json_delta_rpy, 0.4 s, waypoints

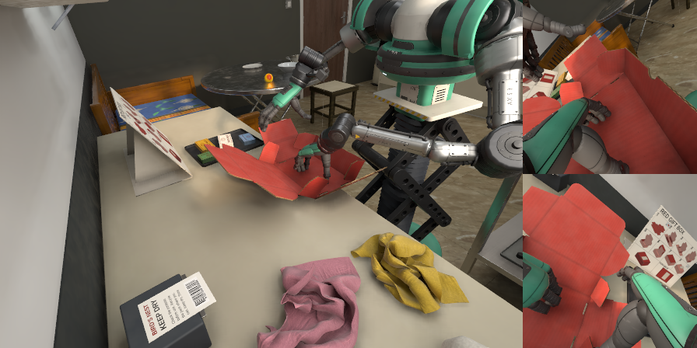R 439 -66 937, -5 -2 -100, 100 6 -5, 96, tips 18 -36 107, 21 129 108, 4 129 109, -13 128 106, -30 122 87. L 393 69 817, 1 -1 -100, -30 95 -2, 83, tips 15 3 124, 21 -96 126, 4 -94 125, -12 -97 122, -28 -96 107. Base. Camera 717 743 1298, -18 -82 -54, -96 26 -8

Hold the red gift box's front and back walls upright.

{"right": {"position": {"x": 10.2, "y": 11.0, "z": -15.3}, "rotation": {"roll": 2.1, "pitch": 0.0, "yaw": -4.0}, "thumb": {"thumb_x": -2.9, "thumb_y": -0.5, "thumb_z": -0.6}, "index": {"index_x": -0.1, "index_y": 0.2, "index_z": -0.3}, "middle": {"middle_x": 0.0, "middle_y": 1.3, "middle_z": -0.8}, "ring": {"ring_x": 0.0, "ring_y": 2.6, "ring_z": -2.0}, "little": {"little_x": -0.4, "little_y": 2.1, "little_z": -2.1}}, "left": {"position": {"x": -1.5, "y": 1.3, "z": -11.4}, "rotation": {"roll": 1.0, "pitch": 1.0, "yaw": 0.1}, "thumb": {"thumb_x": 0.0, "thumb_y": -4.0, "thumb_z": 0.0}, "index": {"index_x": 0.1, "index_y": -0.6, "index_z": -0.1}, "middle": {"middle_x": -1.0, "middle_y": -8.0, "middle_z": 1.0}, "ring": {"ring_x": 0.0, "ring_y": -0.2, "ring_z": 0.0}, "little": {"little_x": 0.1, "little_y": -1.7, "little_z": -0.9}}, "base": {"forward": -0.1, "left": 0.1, "turn_left": 0.0}}
